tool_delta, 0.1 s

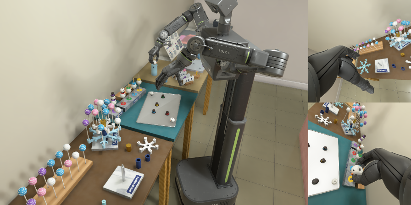R 7 783 1716, 2 100 1, -76 2 -65, 24, tips 13 22 104, 20 58 105, 5 58 105, -8 35 48, -18 34 44. L 66 526 923, 0 100 0, 99 0 16, 81, tips 13 10 103, 18 -89 104, 3 -90 105, -11 -90 102, -24 -88 86. Base. Camera 1058, 0 56 83, 100 0 0

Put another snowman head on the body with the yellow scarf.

R452538510498500540485t501515495i499492498m501492498r500500500l500500500 L500499500 B500500500
